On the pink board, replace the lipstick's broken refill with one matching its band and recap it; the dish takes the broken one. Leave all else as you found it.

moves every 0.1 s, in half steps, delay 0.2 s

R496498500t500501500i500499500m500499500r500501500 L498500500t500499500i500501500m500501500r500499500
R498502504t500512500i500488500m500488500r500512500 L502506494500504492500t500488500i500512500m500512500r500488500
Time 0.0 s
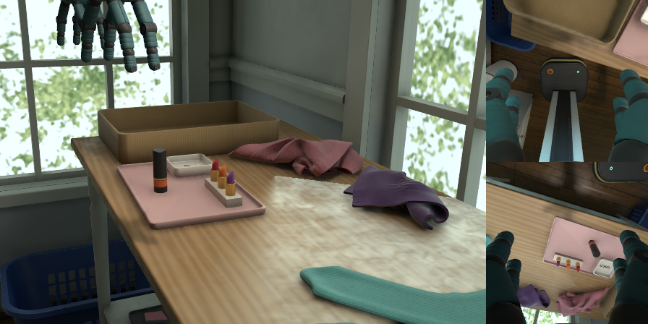C517 R454527457500600500433500574112t519434631i519566631m481566631r481434631e400468403 L412531555500600500567500426111t519566631i519434631m481434631r481566631e344488588

R500506510 L507516484501512482500
R503514518500498500500t500511500i500489500m500489500r500511500 L513524471501520472500t500489500i500511500m500511500r500489500
R503520526t500510499i500490499m500490499r500510499 L518532463500526464500t500489500i500511500m500511500r500489500
R506528536500496500500t500511500i500490500m500490500r500510500 L520536459500528460500t500489500i500511500m500511500r500489500
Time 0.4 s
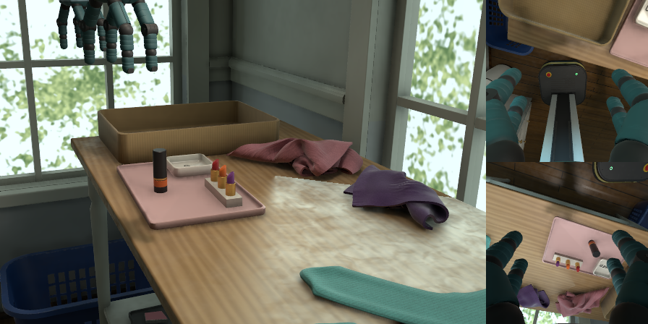C517 R454528458500600500433500574095t519445631i519556632m481556632r481444632e400468404 L413532554505600500565497424095t519555631i519444631m481444631r481556631e344489588

R508534544500494500500t500511500i500489500m500489500r500511500 L522538457500528458500t500489500i500511500m500511500r500489500
R512540551t500512500i500489500m500489500r500511500 L522538457500528456500t500489500i500511500m500511500r500489500
R513544555502494498500t500512500i500489500m500489500r500511500 L522538459500528456500t500489500i500511500m500511500r500489500
R513546557502494498500t500512500i500489500m500489500r500511500 L522540459502530456500t500489500i500511500m500511500r500489500
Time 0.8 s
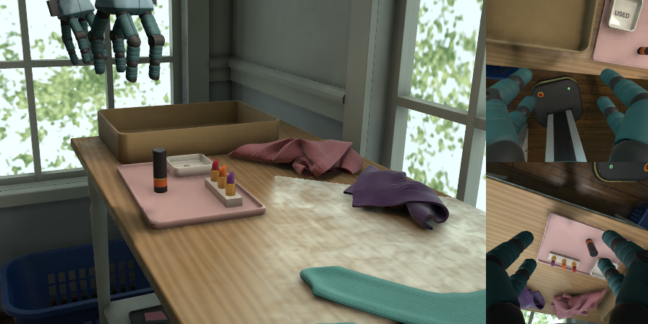C517 R456532464499600499431500572071t519457631i519545631m481545631r481455631e405468406 L418538547526597499551485415071t519543631i519455631m481455631r481545631e341492592

R513546559502494498500t500511500i500489500m500489500r500511500 L522540459502530458500t500488500i500511500m500511500r500489500
R513546559502494500500t500505500i500489500m500489500r500511500 L522540457500530458500t500495500i500511500m500511500r500489500
R515548559502494500500t500504500i500495500m500495500r500505500 L522540459500530458500t500495500i500505500m500505500r500495500
R513548559502494500500 L522540459500530456500i500502499m500502499r500498499
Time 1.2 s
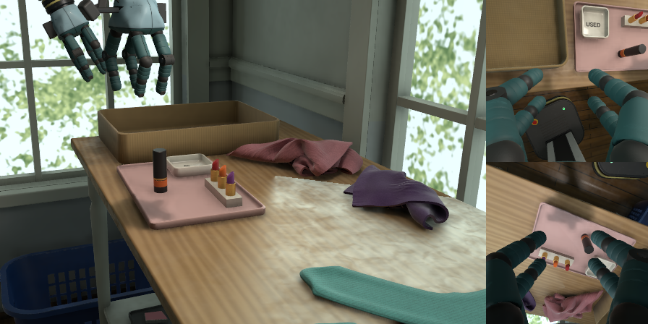C517 R458540473500600499429500570045t519471631i519532632m481532632r481468632e414469411 L422544540548588494532477408045t519529632i519468632m481468632r481532632e339496595

R513548559502494498500t500507499i500492498m500492498r500508498 L522540459500530456500t500493498i500508498m500508498r500492498
R513548559502494498500t500501499i500497499m500497499r500503499 L522540459500530456500t500499500i500502500m500503500r500497500
R515546559502492498500t500499500i500498500m500498500r500502500 L522540459500528456500
R515546559 L522540459500528456500
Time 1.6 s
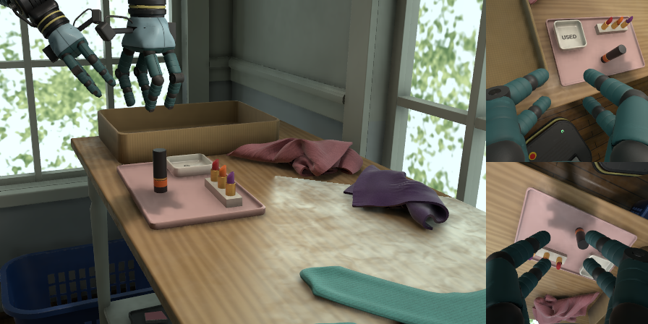C517 R461548483500600500427500568034t519476631i519526631m481526631r481474631e422470419 L427551534565575486510473404033t519524631i519474631m481474631r481526631e338503597

R515546559500494500500 L524542459500528456500t500501500m500499500r500501500
R513546555502494500500 L524542459502530456500
R510546552502494500500 L524542459502530456500
R508544542502494498500 L524542459502530456500e489604484
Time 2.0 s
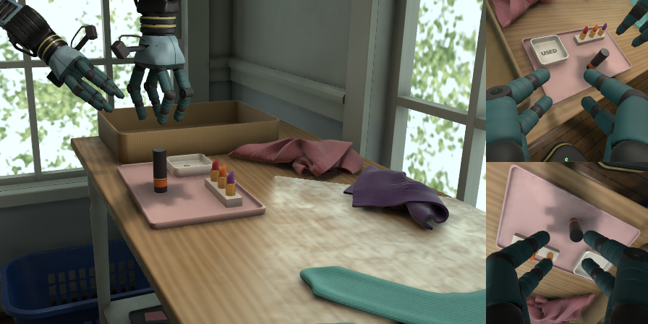C517 R464556492499600499424500565036t519474631i519526631m481526631r481474631e429470429 L432557527578558475489473404036t519526631i519474631m481474631r481526631e338513597

R505540528e524518533 L524542459502530458500e475642471
R501534516e521524515 L526544461502528458500e462666454
R498528506e518526503 L526546465502528456500e459660440
R498518502e512520499 L526546467500526456500e469628435
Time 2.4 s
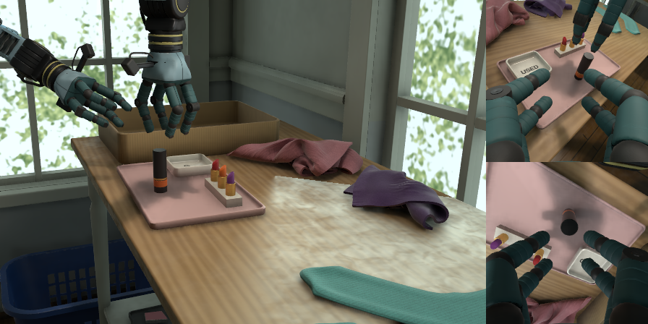C517 R465563499500600500422500563036t519474631i519526631m481526631r481474631e433472438 L436563519583539461467480408036t519526631i519474631m481474631r481526631e337529595

L526546465500526456500e485590439
L526544467500526458500e503558446
R498500500 L524540467500524460500
L519528477501518470500
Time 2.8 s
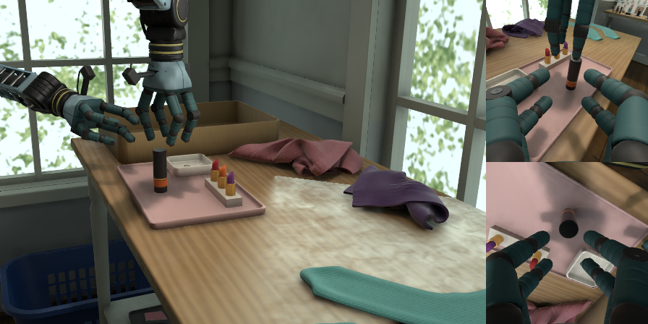C517 R465566499500600500422500563036t519474631i519526631m481526631r481474631e436475438 L441569513583520448449490415036t519526631i519474631m481474631r481526631e332551586

hold
L502506496
L498500498
L498500500500500498500
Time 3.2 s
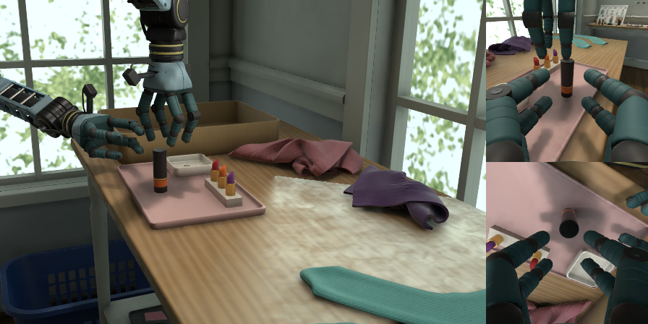C517 R465566499500600500422500563036t519474631i519526631m481526631r481474631e436476438 L444574509580508440440499420036t519526631i519474631m481474631r481526631e335555580

L498498500
hold
hold
hold
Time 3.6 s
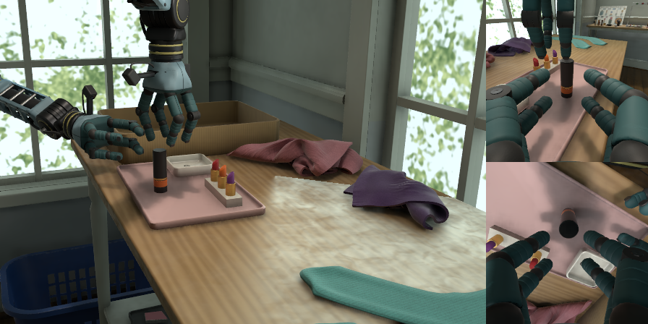C517 R465566499500600500422500563036t519474631i519526631m481526631r481474631e436476438 L444574509580507440440500420036t519526631i519474631m481474631r481526631e335555580

R496496500 L496498500
R494496500 L494496500
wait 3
R498502500
R496516500
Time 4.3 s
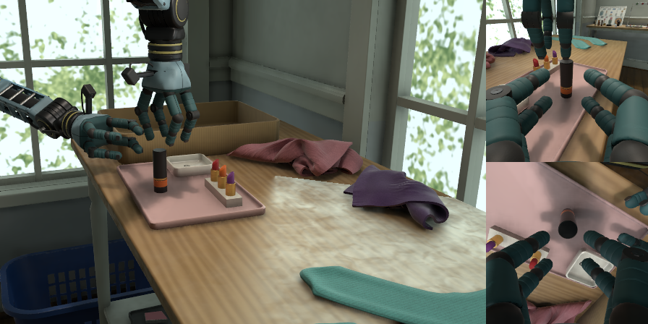C517 R465566499500600500422500563036t519474631i519526631m481526631r481474631e435475437 L444574509580507440440500420036t519526631i519474631m481474631r481526631e335555580

R494532502
R494542500
R496544500
R496532500
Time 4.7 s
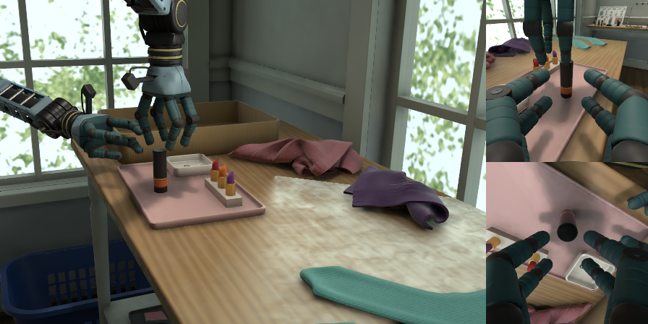C517 R465569499500600500422500563036t519474631i519526631m481526631r481474631e436476438 L444574509580507440440500420036t519526631i519474631m481474631r481526631e335555580

hold
hold
Rt500505500i500495500m500495500r500505500
hold
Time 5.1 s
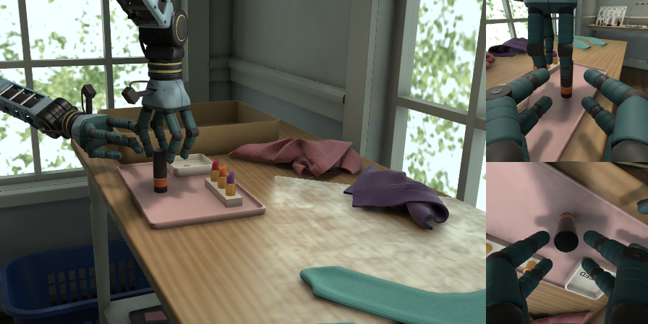C517 R464574499500600500422500563036t519474631i519526631m481526631r481474631e437477441 L444574509580507440440500420036t519526631i519474631m481474631r481526631e335555580

Rt500505500i500495500m500495500r500505500
Rt500501500i500498500m500498500r500502500
Rt500508497i500488496m500488496r500512496
Rt500501500i500498500m500498500r500502500
Rt500507498i500489497m500489497r500511497
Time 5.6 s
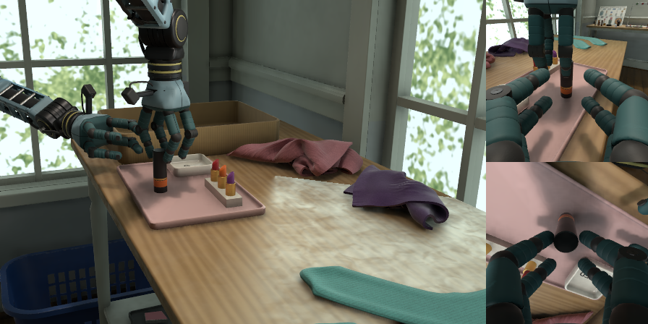C517 R464574499500600500422500563026t519479631i519521631m481521631r481479631e438478441 L444574509580507440440500420036t519526631i519474631m481474631r481526631e335555580

Rt500512496i500482493m500485494r500515494
Ri500481492m500484493r500516493
Rt500511497i500484494m500491497r500509497
Rt500508498i500489496m500500501r500500501
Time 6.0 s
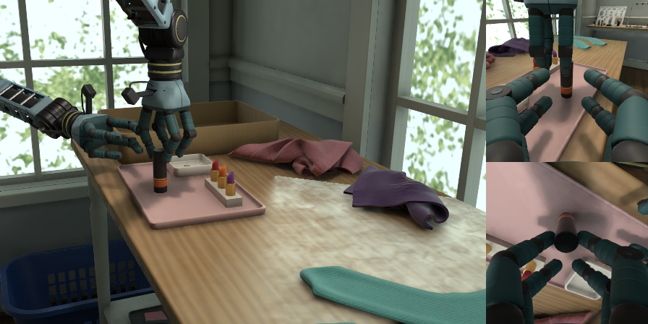C517 R464574499500600500422500563020t519481630i519517631m481511628r481489628e438478440 L444574509580507440440500420036t519526631i519474631m481474631r481526631e335555580

Rt500505499i500492498m500503502r500497502
Rt500504499i500494498m500505502r500495502
Rt500503500i500495499m500506502r500494502
Rt500502500i500496499m500506502r500494502
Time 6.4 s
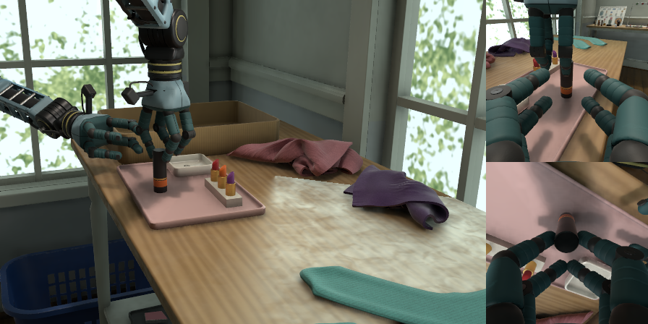C517 R464574499500600500422500563020t519482631i519518631m481507628r481493628e438478440 L444574509580507440440500420036t519526631i519474631m481474631r481526631e335555580

R498488498502500502500t500509497i500486495m500494497r500506497
R498474498504500506500t500520491i500471486m500478488r500522488
R500462498511500514500t500529484i500459473m500466476r500534476
R502462496517500523500t500529484i500458471m500471478r500529478
